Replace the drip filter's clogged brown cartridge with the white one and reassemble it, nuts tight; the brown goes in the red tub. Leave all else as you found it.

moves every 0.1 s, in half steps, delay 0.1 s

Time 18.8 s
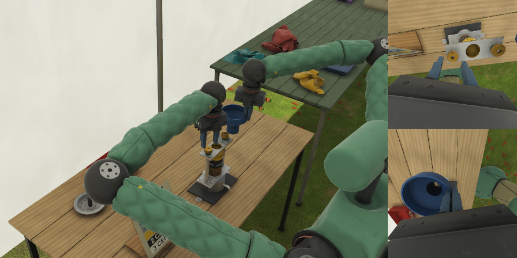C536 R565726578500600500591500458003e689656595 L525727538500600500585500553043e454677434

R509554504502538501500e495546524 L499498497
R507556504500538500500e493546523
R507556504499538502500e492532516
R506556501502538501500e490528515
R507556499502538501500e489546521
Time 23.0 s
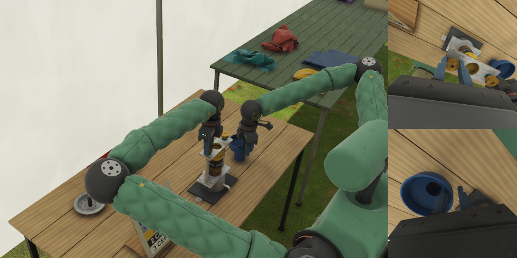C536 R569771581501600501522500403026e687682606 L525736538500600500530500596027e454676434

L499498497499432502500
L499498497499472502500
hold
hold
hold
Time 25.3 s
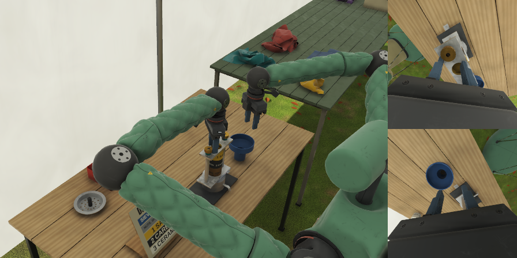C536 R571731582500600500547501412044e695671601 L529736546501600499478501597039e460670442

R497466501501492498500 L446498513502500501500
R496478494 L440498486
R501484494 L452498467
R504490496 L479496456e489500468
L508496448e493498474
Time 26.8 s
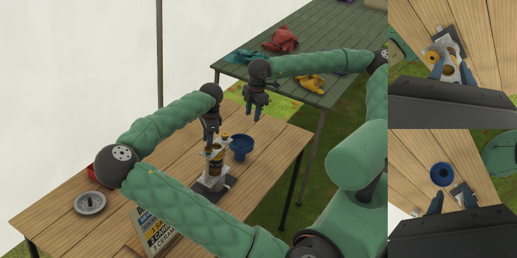C536 R571727583500600500550500414044e695670600 L521735549501600500477500597036e458671439

L476496454
L505496449
L532496462
L550496485
L558496509
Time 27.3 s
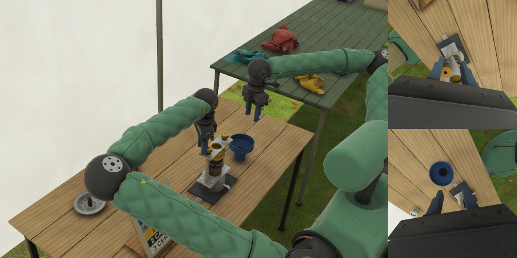C536 R571726582500600501550500414044e696670600 L522735539500600500478500598039e456670433

L547498526
L522498540e518502549
L496498552
L464498540
L448498514
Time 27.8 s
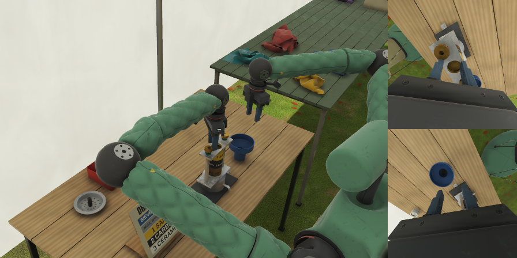C536 R571726583500600500550500414044e696670600 L529735548500600499477501597038e460669441

L442498487
L452498467
L479496456
L507496450e492500476
L531496464e502494496
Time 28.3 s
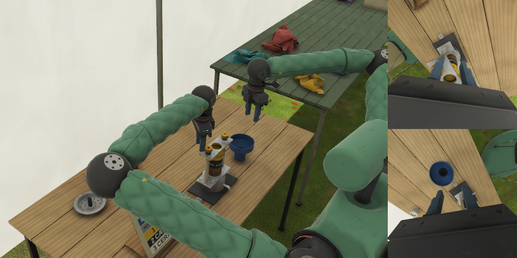C536 R570726582500600501550500414044e696670600 L517735543500600500477500597037e456672434

L550496485
L556496508
L546496525
L521496539
L493498550
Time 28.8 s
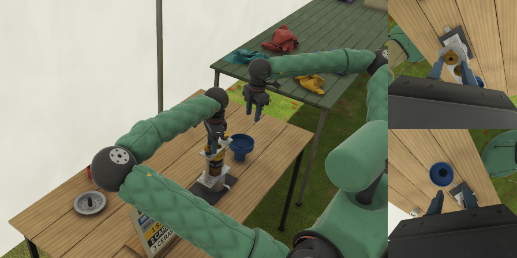C536 R571726583500600501550500414044e696670600 L529735542500600499478501598040e458669437

L464498536
L450496511
L443496485e487508476
L455496469
L479496456
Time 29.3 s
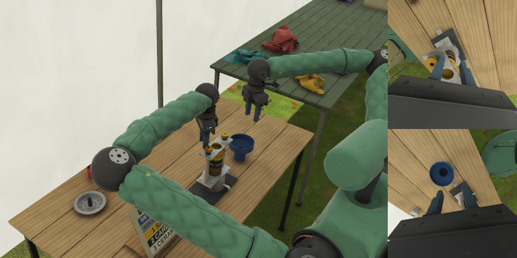C536 R570726583500600501550500414044e695670600 L519735548501600500477500597036e458671438

L507496450
L532496462
L546496474
L537496489
hold
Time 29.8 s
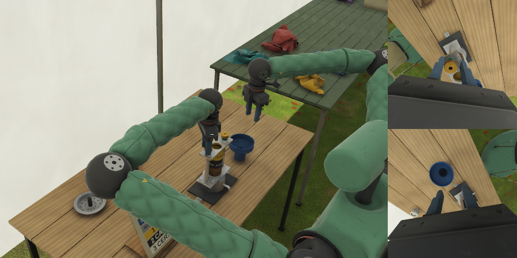C536 R571726583500600501550500414044e696670600 L525734538500600500478500598038e456670433

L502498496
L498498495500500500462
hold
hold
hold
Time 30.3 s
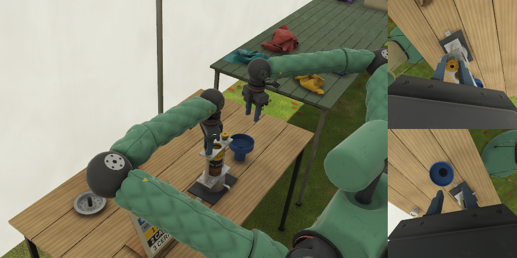C536 R571726583500600501550500414044e696670600 L524735538500600500478500598028e456670433

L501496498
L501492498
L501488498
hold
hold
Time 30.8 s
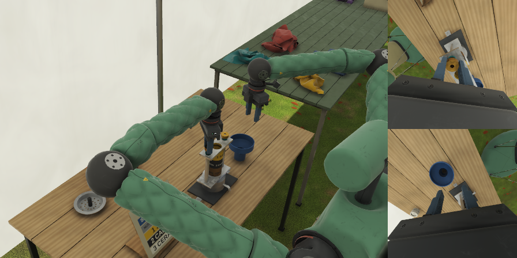C536 R571726583500600501550500414044e696670600 L525734538500600499478500598028e457670433

hold
hold
hold
L497474496500498500500
R496496494 L493456496500494500500e504484496
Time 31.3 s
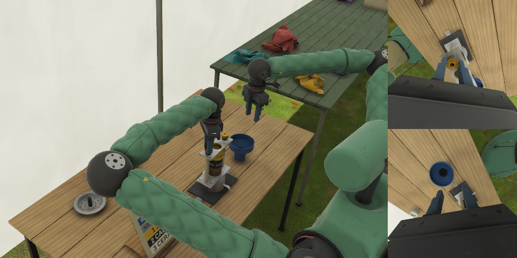C536 R571726583500600501550500414044e696670600 L525732538500600499477501597027e457669432

R479490480 L475464492502492501500e499490484
R456482462 L455488487502490501500e490506475
R431476446e415460500 L433522482500486500500e480526468
R418472437e400452495 L419544480500482500500e475538465
R410472433e393454491 L411558478500480500500e472544462
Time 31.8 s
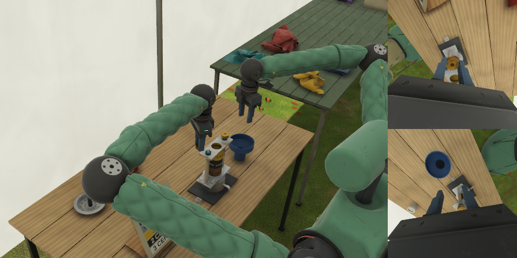C536 R560723575500600501550500414044e686665600 L514731536500600500468500595027e455668426

R419476435e397462491 L411556478500480500500e475544461
R436496448e415480496 L412556479500480500500e478542464
R456516462e433494500 L412556479502480501500e480542463
R477528479 L412558479501480503500
R491526491 L411556480499478502500
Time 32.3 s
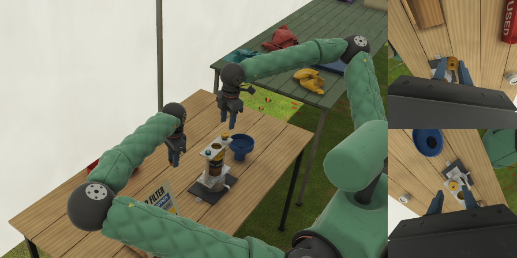C536 R542723562501600501550500414044e663655598 L488749531500600500450500587027e448680412

R499518497 L411556480500478500500
R503510499 L411558480500480500500
L412556479501480503500e489536477
R504500497 L412556479502480501500e490536479
L410556480502480501500e491536482
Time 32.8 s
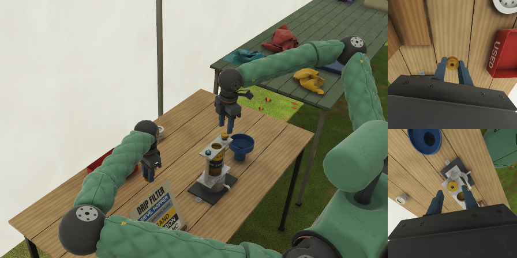C536 R542727561500600501550500414044e662657599 L466763526500600500436500577027e445688404

L411556480500480500500
L412560479499480502500
L418562481499480502500
L440566486500482500500
L462568490502484501500e495534511
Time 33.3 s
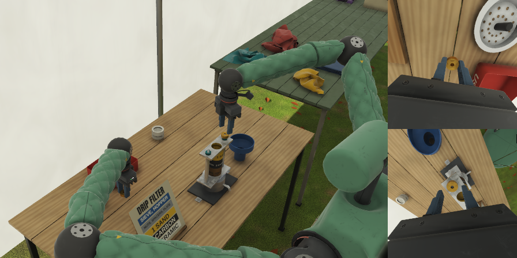C536 R542727561500600501550500414044e662657599 L443780522500600499423501564027e443697398

L487552496501490503500
L498532499
L503518499
L503510499
hold
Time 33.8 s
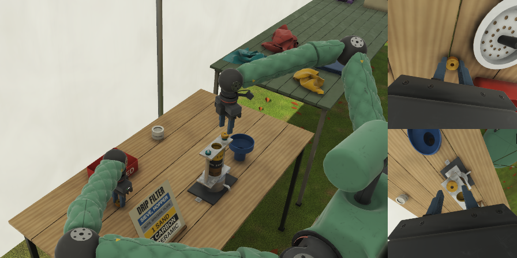C536 R542727561500600501550500414044e662657599 L440790521499600500419499559027e442702398

R500498500
hold
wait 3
R502498501
R504498502
hold
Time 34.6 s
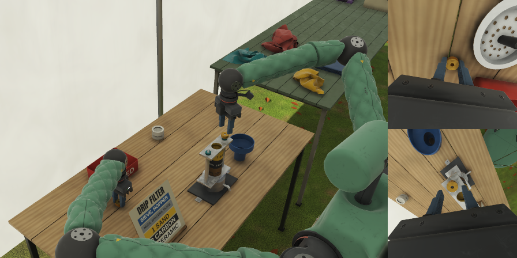C536 R542727562500600501550500414044e662657599 L440790521500600500419500559027e442702398

hold
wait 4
R501518498 L503508499500500500517
R501536498
R501540498e483516507
R503528499 L502498501
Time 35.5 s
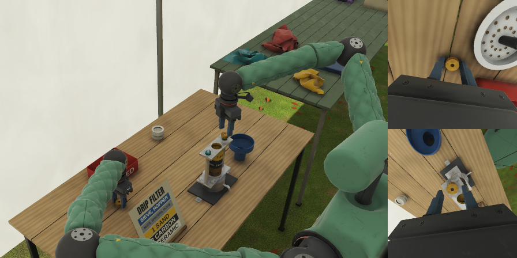C536 R542732561501600501550500414044e661659600 L440791521500600500419500559044e442702399

R503516499
R503508499
hold
R503500499
R503498499500498500460
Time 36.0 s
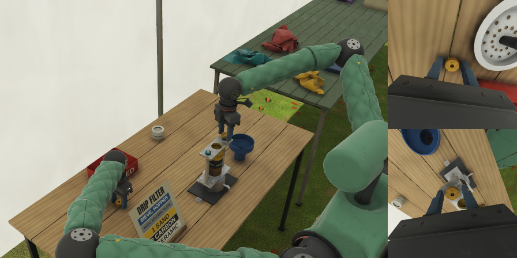C536 R542736561500600501550500414044e661660600 L440791521500600500419500559044e442702399

R503498499500498500460
R501498498500500500460
hold
R503498499500500500473
hold
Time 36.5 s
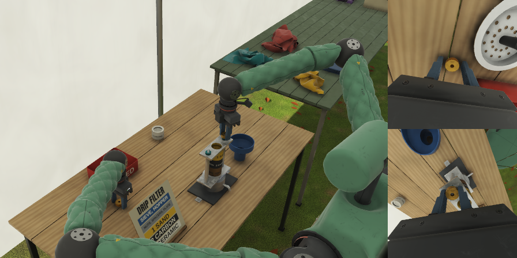C536 R542736561501600501551500414027e661660600 L440791521500600500419500559044e442702399

R503498499500494500500
R503498499500454500500
R503498499500412500500e488532514
R503498499498388499500
R501498498498384499500e487538516
R503498499499386497500
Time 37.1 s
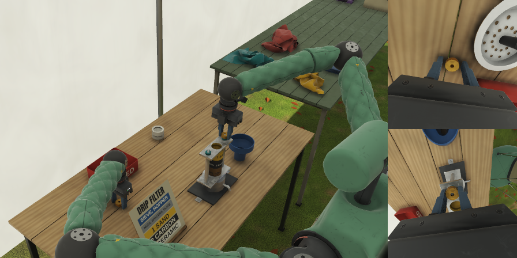C536 R542736562500600501592500460027e661667603 L440791521500600500419500559044e442702399

R503498499499392497500e484534514
R503498499499432497500
R503498499499472497500
hold
hold
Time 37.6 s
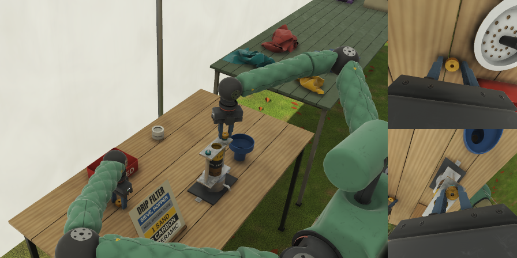C536 R542736562500600501598500520027e661671605 L440791521500600500419500559044e442702399

R503498499499502497511 L503478499
L503456499500500500508
L502426501
L503412499500500500517
R503498499500500500500 L502396501e507460499
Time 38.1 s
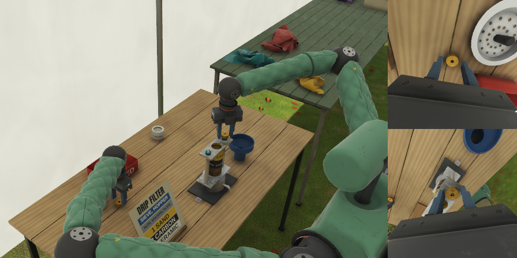C536 R542736562501600500598499520038e660671605 L440784521500600500419500559050e442700397

R499496502 L503392499500500500509
R486496515 L502384501
R471496528 L501390498500500500506
R457498519 L500392500e509462509
R449498499 L502392501e512456513
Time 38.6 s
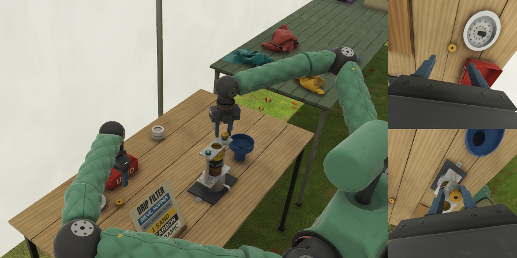C536 R540736565501600500598499520040e658671605 L440756521500600500419500559076e444689395

R461498467e445492493 L501402498
R483498449e460490491 L500412496
R509498437 L502436496
R531498446 L504456496
R545498473 L504474500
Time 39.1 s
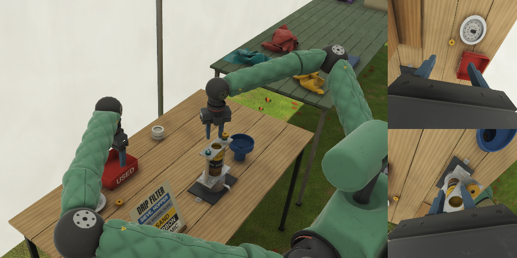C536 R532736557500600501598499520036e650668603 L440733521500600500419500559076e447679394

R553498502 L504484502
R540498531
R520498550
R493498559e503508504
R474498547
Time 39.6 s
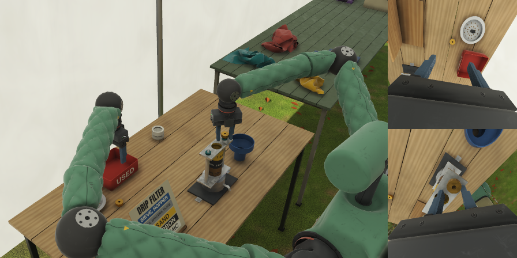C536 R541735559501600500598500519038e658671605 L440730521500600500419500559076e447678394

R462496523 L501498498
R451496496
R463496466
R485496450
R511496438
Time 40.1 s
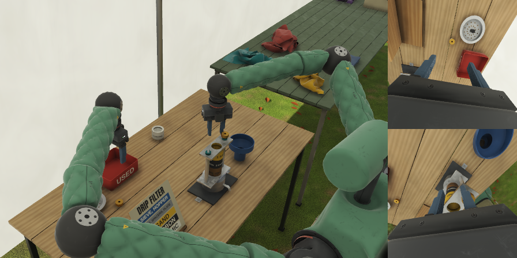C536 R532735565501600500598499520037e652670604 L440731521500600500419500559076e447678394

R531496446e495494497
R544496475
R555496503
R542496532
R520498550
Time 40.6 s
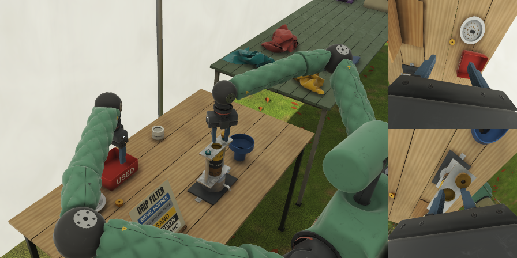C536 R538735554500600500598500520037e654669604 L440730520500600500419500559076e447678394

R494498562
R475498550e484506501
R462498522
R452496494
R463496466
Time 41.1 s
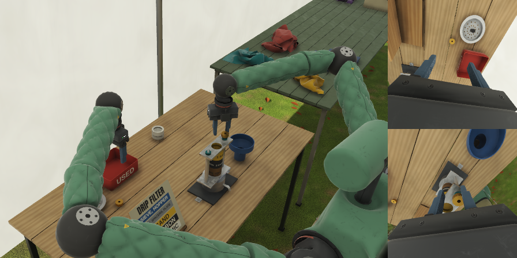C536 R537735566501600500598499520039e657670605 L440731522500600500419500559076e447678395

R485496450
R512496441
R529496450e496496498
R544496475
R553496502
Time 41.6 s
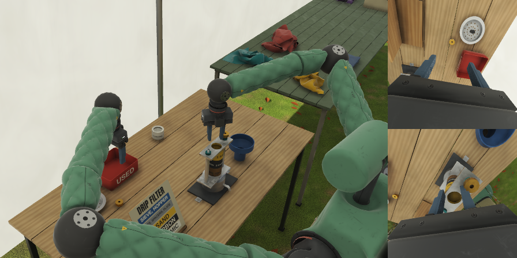C536 R534735555500600501598500520037e652668603 L440730520500600500419500559076e447678394

R541498529
R520498550
R495498560
R476498548e481508502
R462496522e463500497
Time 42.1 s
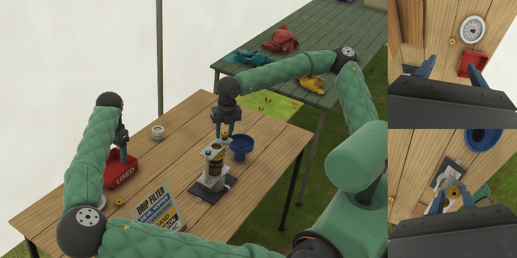C536 R541735562501600500598499519039e659671605 L440730521500600500419500559076e447678395

R452496494e445496495
R464496464
R487496451
R512496444
R530496453
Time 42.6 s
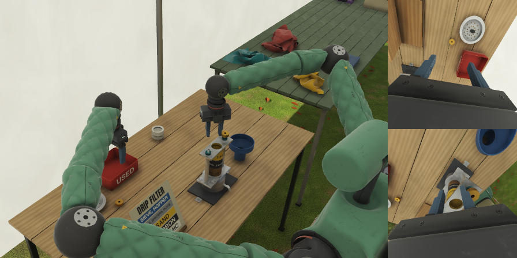C536 R531735561501600500598499520037e650669604 L440731521500600500419500559076e447678394

R543496477
R554498504e535508506
R545498531e541510507
R529498550
R512498539502500501461
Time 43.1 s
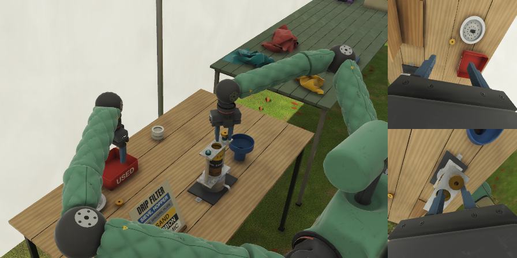C536 R541734556501600500598500520039e657669604 L440730521500600500419500559076e447678394

hold
R503496499
hold
hold
hold
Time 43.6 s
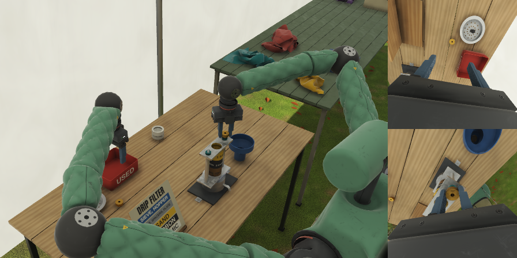C536 R542735562500600501598500520029e661670605 L440730521500600500419500559076e447678394

R503494499
R503490499
R503490499
R501492498
hold
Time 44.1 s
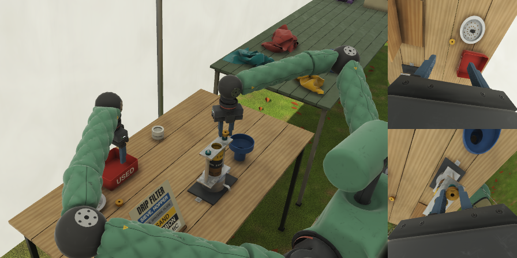C536 R542734562500600501598500520029e661670605 L440730521500600500419500559076e447678394

hold
R503498499
hold
hold
L504496502
L505496503
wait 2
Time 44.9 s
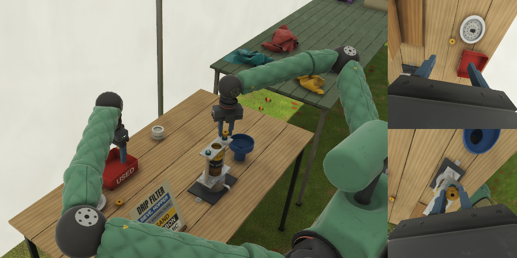C536 R542733562500600501598500520029e661670604 L440730521500600500419500559076e447678395

hold
R502474501500502500500 L530494506
R499456506500508500500 L561492517
R494466526500514500500 L591488528
R488496546500518500500e488506501 L605488532e508482551
R480532566500524500500e485518508 L610488535e511478555
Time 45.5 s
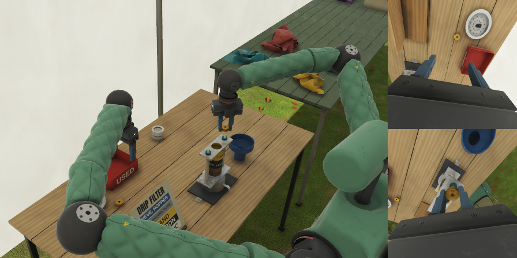C536 R541728564500600501599499514029e661668604 L451729524500600500419500559076e448677398

R473554581500530500500e480530513 L613486534e511480559
R473568585500532500500e478538513 L609488532e511484559
R473574581502534501500e476540513 L609488532e513484563
R474580574501534503500e473542513 L609488532e516482566
R477586569501534503500e470544514 L612486531e519480570
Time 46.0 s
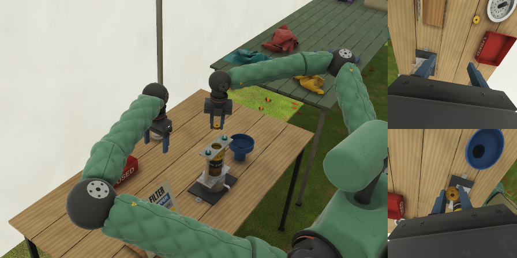C536 R534744586501600500599499485029e658676607 L482727534499600500419500559076e452668413

R482592558502532501500e469546513 L612486531e522482573
R485598548502534501500e465548512 L609486532e525484575
R486604538502534501500e465550512 L607488531e527484576
R488608528500534500500e465552512 L610488530e530482578
R494602517501530503500e469550509 L607488531e532484579
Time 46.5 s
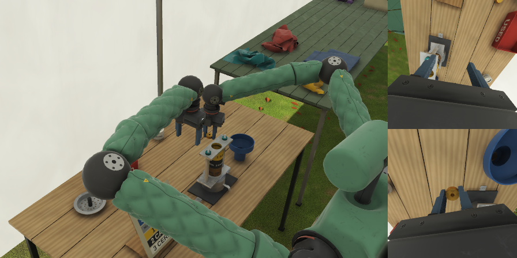C536 R530768599501600500591499458029e653685609 L509724542499600500419500559076e458662427

R498594508501528503500e471548508 L606492530e535488578
R499568502502518501500e475538505 L589506524e528498570
R499542497500508500500e478528504 L562524515e517510555
R497520496 L532532507e507518539
R499510497 L513530500
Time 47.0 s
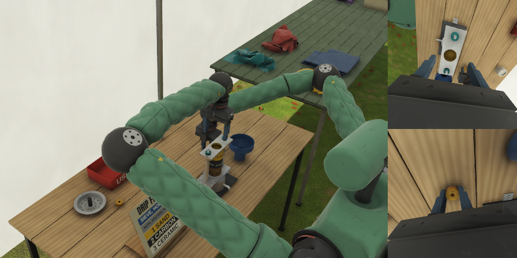C536 R529790602500600499581500441029e649694611 L533726550499600500419500559076e466658444

L504520497
L501512498
hold
hold
hold
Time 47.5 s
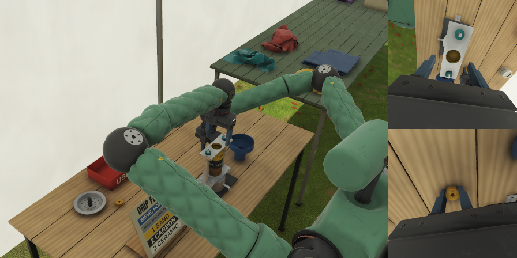C536 R529791602500600499581500441029e649694611 L534731550500600500419500559076e466660445

hold
hold
L500498496
R498496495 L498498495
hold
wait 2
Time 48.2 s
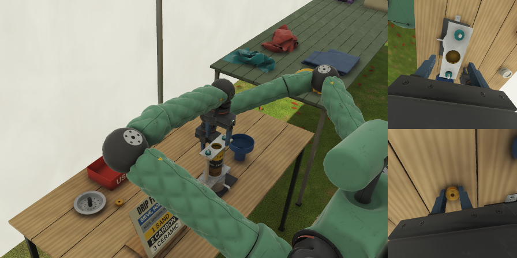C536 R529791602500600499581500441029e649694611 L534731550500600500419500559076e466660445

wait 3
L496516498
L496538498
L498564499
L501578498e490544524
L501578498e492542525
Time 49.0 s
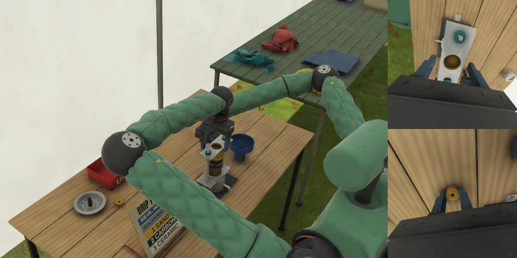C536 R529791602500600499581500441029e649694611 L533743550500600500419500559076e464666447

L500562496e494536521
L500542496
L500524496
L501512498
L501506498
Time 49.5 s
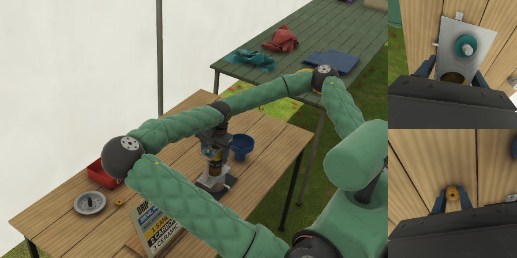C536 R529791602500600499581500441029e649694611 L533754550500600500419500559076e463670449

hold
hold
L499498497500500500460
L499498497500500500460
L499498497500500500460
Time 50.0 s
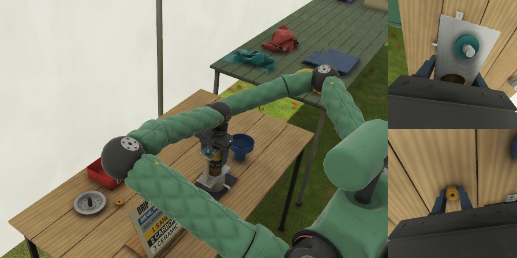C536 R529791602500600499581500441029e649694611 L533755550500600500419500559057e463671449

L502496496500500500490
L502494496500500500490
L501482498500500500490
L499466497
L499456497
L502452496
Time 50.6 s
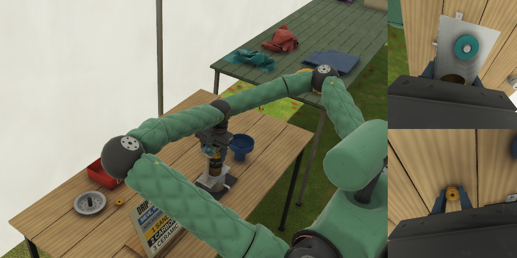C536 R529791602500600499581500441029e649694611 L533752550500600500419500559058e463670449

L501448498
L496450500
L478454509e502494496
L457466514e497502496
L430492514e487520491
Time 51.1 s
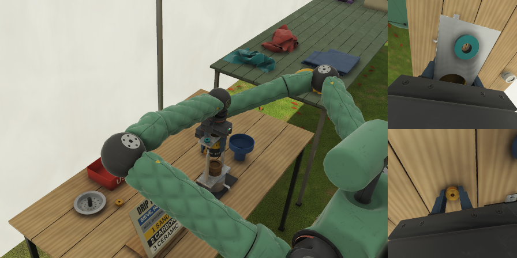C536 R529791602500600499581500441029e649694611 L529740552500600499419500559058e464665446

L406516509e474536480
L397528482e464544460
R499496497500500500515 L401530453e460538437
L410526430e461534422
L418524423e464532420
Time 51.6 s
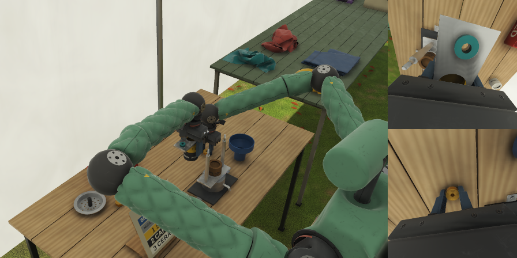C536 R528791601500600499581500441033e649694611 L504747546500600500419500559058e455672431

L420524422e467534419
L419526421e470534416
L419526421e473536415
R501494498 L419526421e476540414
R501476498 L419524421e481536417
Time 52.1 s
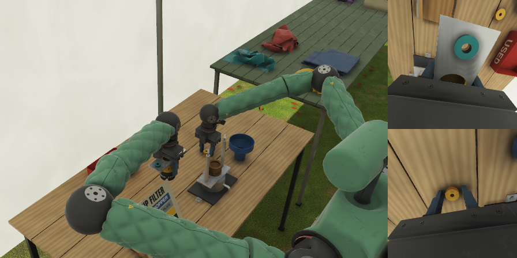C536 R529791602500600499581500441044e649695611 L485754528500600500419500559058e448678411

R498458499500500500505 L419526420e486536417
R487440504 L420524422e490534421
R470434514502500501512 L419524424e493536425
R445446526 L419524424e496532427
R420460539500500500507 L417526420e499536426
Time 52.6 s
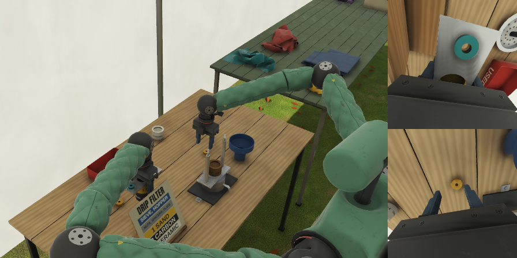C536 R522778604499600500581501441056e645689610 L461763506500600500419500559058e445688382

R408470546 L419526421e502534429
R404472548500500500507 L419526421e504536430
R405474547 L419524424e505534436
R408472546502500501506 L427526428e506532447
R407472548 L444540443e504528466
